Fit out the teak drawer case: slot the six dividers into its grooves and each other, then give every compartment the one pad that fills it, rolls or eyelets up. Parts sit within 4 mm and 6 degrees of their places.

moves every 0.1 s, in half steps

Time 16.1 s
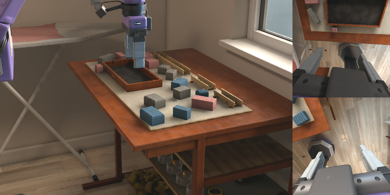C522 R492594548500600500525500403094e418526586 L446589735500600500525500403094e364542755

hold
B500500496
B500500486
B500500471
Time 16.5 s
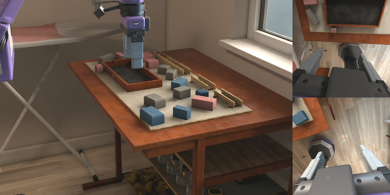C522 R490594545500600500523500403094e417526585 L448589733500600500523500403094e366542754

R499500497 B500500456
R499502494 L502498494 B500500444
R497502493 B500500434
B500500426
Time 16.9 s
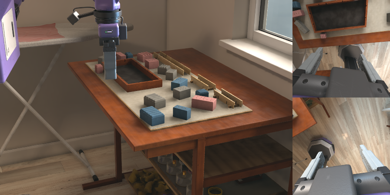C522 R473594522500600500507500400094e409526575 L462589715500600500507500400094e383542750

L501500498 B500500421
R498498499 B500500419
B500500420
B500500424
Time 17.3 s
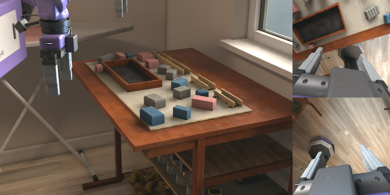C522 R444594497500600500485500401094e394525562 L477589686500600500485500401094e408542739

B500500430
B500500439
R501500503 B500500451
L499500504 B500500465
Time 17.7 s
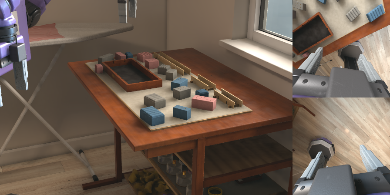C522 R420594482500600500469500405094e380525555 L483589664500600500469500405094e425542726

R502500504 L499500504 B500500479
R503498502 B502500491
R505498503 L499500504 B510500498
B524500498
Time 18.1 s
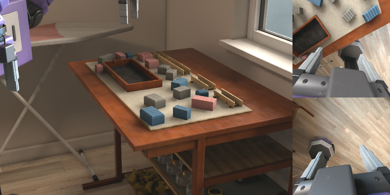C522 R418593480501600500467500406094e379526553 L485589661501600500466500406094e429542723

B539500496
B551500493
B559500492
B565499491
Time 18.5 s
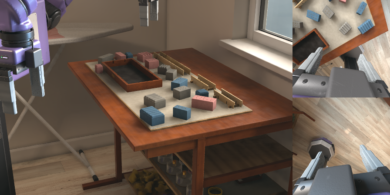C522 R436594472500600500465500406094e395526547 L506589651500600500465500406094e448542716

B567499491
B564499492
B558500494
B549500494
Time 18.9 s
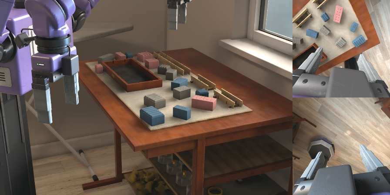C522 R457594461500600500463500407094e417526537 L530590639500600500463500407094e474542704

B538500495
B523500496
hold
hold
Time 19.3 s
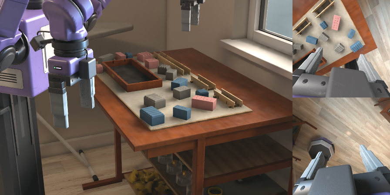C522 R463594457500600500462500407094e426526532 L538590634500600500462500408094e485542699

hold
hold
hold
hold
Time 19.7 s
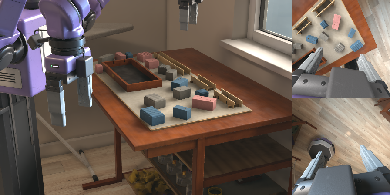C522 R462594458500600500462500407094e426526533 L538589635500600500462500407094e484542700

hold
hold
hold
hold
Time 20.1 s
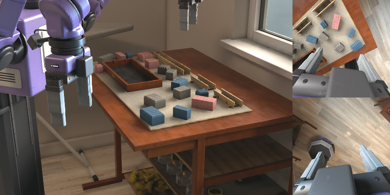C522 R462594458500600500462500407094e426526532 L537589635500600500462500407094e484542700

hold
L499508516500502500460
L495518538500506500460
L494534576500512500460
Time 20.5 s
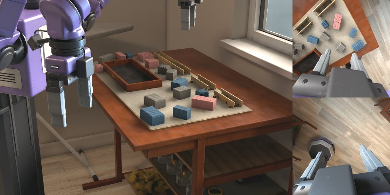C522 R462594457500600500462500407094e426526532 L537591638500600500460500408054e484543702

L493548605500518500466
L491560625500520500500e474594601
L490564630500522500500e474622601
L489564631502522501500e471642592
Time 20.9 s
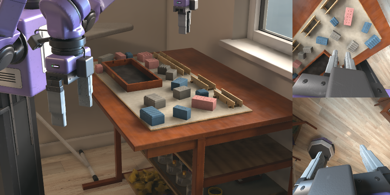C522 R462594458500600500462500407094e426526532 L535601660500600499449499414020e479558718

L489564631502522501500e462644576
L490564634502522501500
L490564634502522501500
L490564634503522499500e439616536
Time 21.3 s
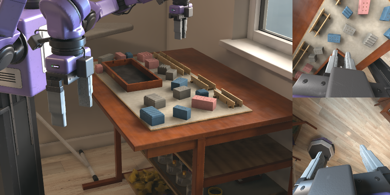C522 R462594458500600500462500407094e426526532 L534612683500600499438499422020e471583730

L490564634503522499500e437600524
L490564634503522499500e433580519
L490562634502522501500e438564513
L489564636502522501500e440550509
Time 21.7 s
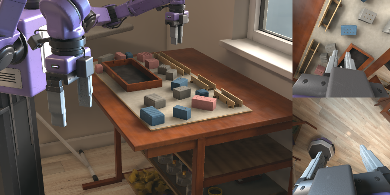C522 R462594458500600500462500407094e426526532 L532624706500600499428499431020e460599734

L489564636502522501500e445542506
L489564636503520499500e452538503
L489564636503522499500e460536499
L490562637503522499500e473540493
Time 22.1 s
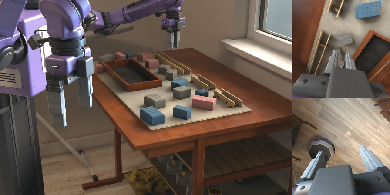C522 R462594458500600500462500407094e426526532 L530635730500600499419499441020e451607735

L490564634503522499500e484536491
L490564634503522499500e492532490
L490564634503522499500e504524491
L489564631503522499500e509510494
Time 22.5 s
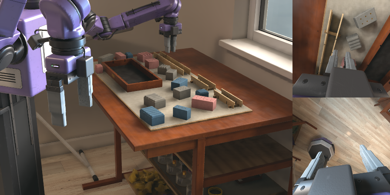C522 R462594458500600500462500407094e426526532 L528647754500600499412499453020e449612733

L489562624503520499500
L493556595503516499500
L496546563
L499528529
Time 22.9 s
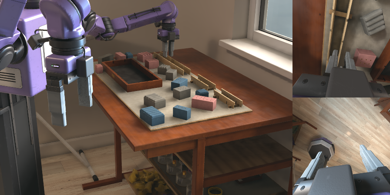C522 R462594458500600500462500407094e426525532 L526657769499600499408499461020e452613732

hold
L501500503
hold
hold
L502516501
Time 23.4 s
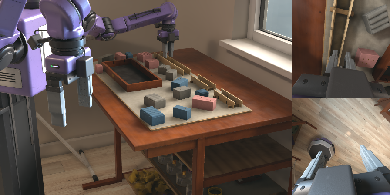C522 R462594458500600500462500407094e426525532 L526657770500600500408500461020e452613732

L501532503500502500500
L501544503
L499542502e494502501
L500528500e493496503
